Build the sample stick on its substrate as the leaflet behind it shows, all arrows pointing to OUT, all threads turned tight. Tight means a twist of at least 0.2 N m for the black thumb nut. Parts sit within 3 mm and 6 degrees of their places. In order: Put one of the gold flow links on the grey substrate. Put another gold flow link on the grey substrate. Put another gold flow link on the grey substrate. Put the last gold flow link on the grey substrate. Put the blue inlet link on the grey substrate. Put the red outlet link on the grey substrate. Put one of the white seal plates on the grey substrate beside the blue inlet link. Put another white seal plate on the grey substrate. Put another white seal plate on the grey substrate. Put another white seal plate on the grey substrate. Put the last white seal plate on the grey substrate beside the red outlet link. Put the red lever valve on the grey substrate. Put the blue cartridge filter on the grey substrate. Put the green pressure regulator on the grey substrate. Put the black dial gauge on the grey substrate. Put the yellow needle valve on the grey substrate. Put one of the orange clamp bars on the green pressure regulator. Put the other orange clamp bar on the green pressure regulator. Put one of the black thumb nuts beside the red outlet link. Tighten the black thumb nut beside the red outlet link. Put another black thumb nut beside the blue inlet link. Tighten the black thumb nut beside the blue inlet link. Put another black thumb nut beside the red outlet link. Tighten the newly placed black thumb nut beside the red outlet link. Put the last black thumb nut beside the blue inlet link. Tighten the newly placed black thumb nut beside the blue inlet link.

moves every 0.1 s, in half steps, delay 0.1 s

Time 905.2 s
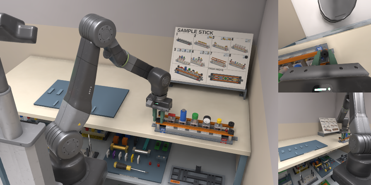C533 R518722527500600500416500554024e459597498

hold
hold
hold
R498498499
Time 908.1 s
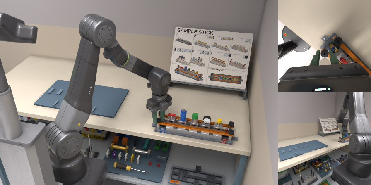C533 R518721527500600500572500570031e459597498

R498498499500394500500
R498500499500414500500
R498500499501438498500
R498498499501466498500
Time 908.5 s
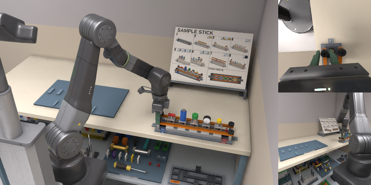C533 R518722527500600500514500599031e459597498

R497498501500488500500
hold
R498498499500500500482
hold
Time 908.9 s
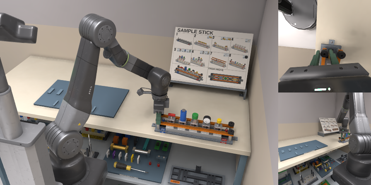C533 R518721527500600500508500600031e459597498

hold
hold
hold
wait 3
R498500499500548500500
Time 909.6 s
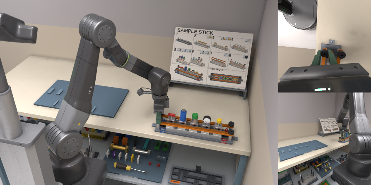C533 R518721527500600500508500600024e459597498

R498500499500594500500
R498500499500608500500
R498500499500608500500
R497500501500608500500
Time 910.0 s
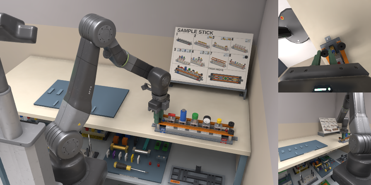C533 R518721527500600500575500566024e459597498

R497500501500610500500
R497500501500610500500
R498500499500608500500
R498500499500608500500
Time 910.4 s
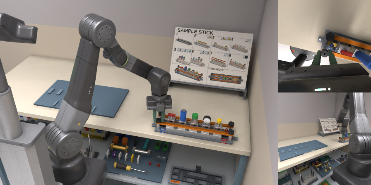C533 R518721527500600500599500489024e459597498

R498500499500610500500
R498500499500610500500
R498500499500610500500
R498500499500610500500
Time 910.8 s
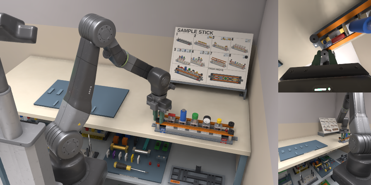C533 R518721527500600500566500425024e459597498

R498500499500608500500
R498500499500608500500
R498500499500610500500
R498500499500610500500
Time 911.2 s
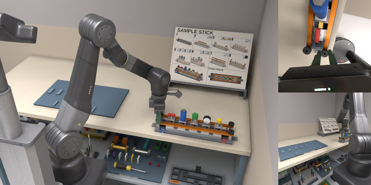C533 R518721527500600500479500402024e459597498

R498500499502610501500
R498500499500612500500
R498500499500608500500
R497500501500580500500
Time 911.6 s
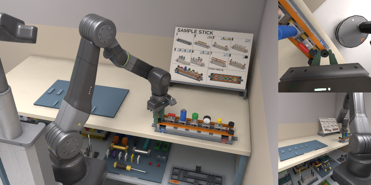C533 R518721527500600500414500449025e459597498

R497498501500546500500
R498498499500522500500
hold
R498498499501504498500
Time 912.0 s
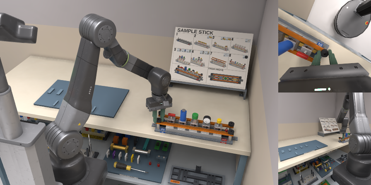C533 R518722527500600500406500467025e459597498

hold
hold
R498498499500502500510
R498498499500502500506
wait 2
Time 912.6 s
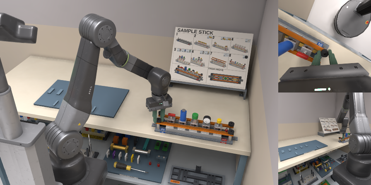C533 R518721527500600500406500467025e459597498

hold
hold
hold
hold
R497482498
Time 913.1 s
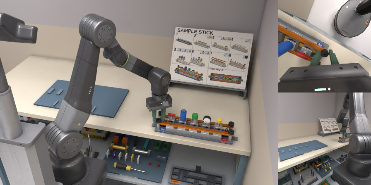C533 R518721527500600500405500468031e459597498

R495462501
R487436506
R479418511500500500529
R471412518
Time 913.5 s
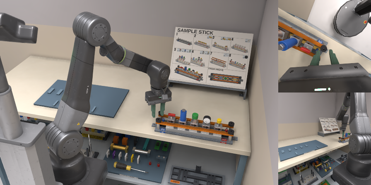C533 R516709528500600500405500468031e452593493

R466418522
R473438519
R481460512
R490480505
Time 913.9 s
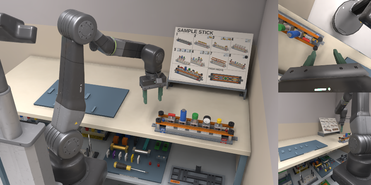C533 R510695532500600500405500468060e444590488

hold
hold
R498500499
hold
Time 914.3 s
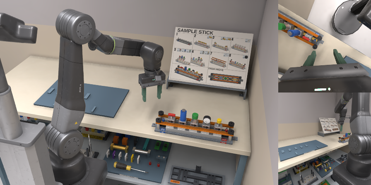C533 R510694533500600500405500468060e443589487

hold
hold
hold
hold
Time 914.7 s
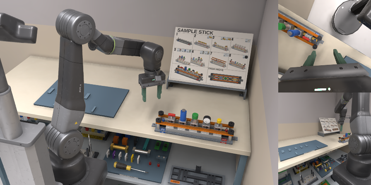C533 R509694533500600500405500468060e443589487

hold
hold
hold
hold
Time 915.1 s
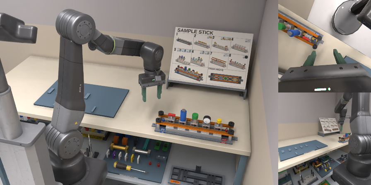C533 R509694533500600500405500468060e443589487

done
